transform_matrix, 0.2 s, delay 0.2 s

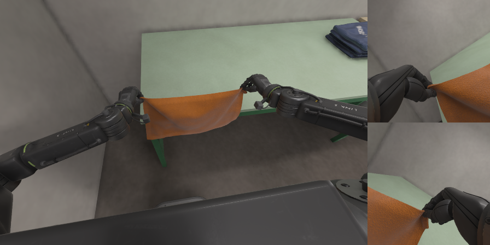R 525 -324 941, 52 21 -83, 85 -1 53, 0, tips 14 39 104, 19 44 106, 4 41 105, -11 38 102, -23 40 92. L 527 97 941, 51 -21 -83, -85 1 -53, 0, tips 15 -33 105, 18 -42 106, 4 -42 106, -11 -38 102, -23 -40 92. Base. Head -9 57. Camera 121 -11 1369, 53 -8 -84, -15 -99 0
right matrix: -0.104 0.849 0.518 0.525 0.979 -0.006 0.206 -0.324 0.178 0.528 -0.831 0.941; gripper: 0.000; thumb: 0.014 0.039 0.104; index: 0.019 0.044 0.106; middle: 0.004 0.041 0.105; ring: -0.011 0.038 0.102; little: -0.023 0.040 0.092
left matrix: -0.116 -0.850 0.514 0.527 -0.977 0.006 -0.211 0.097 0.176 -0.527 -0.831 0.941; gripper: 0.000; thumb: 0.015 -0.033 0.105; index: 0.018 -0.042 0.106; middle: 0.004 -0.042 0.106; ring: -0.011 -0.038 0.102; little: -0.023 -0.040 0.092
base: 0.000 0.000 0.000
head: -0.150 0.998

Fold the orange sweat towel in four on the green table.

right matrix: -0.103 0.850 0.517 0.525 0.979 -0.006 0.205 -0.324 0.177 0.527 -0.831 0.941; thumb: 0.018 0.073 0.080; index: 0.015 0.019 0.093; middle: 0.004 0.030 0.099
left matrix: -0.116 -0.850 0.514 0.527 -0.977 0.006 -0.211 0.097 0.176 -0.527 -0.832 0.941; thumb: 0.019 -0.074 0.079; index: 0.015 -0.019 0.093; middle: 0.004 -0.029 0.098; little: -0.023 -0.041 0.092
base: 0.096 -0.001 0.002
head: -0.148 0.996
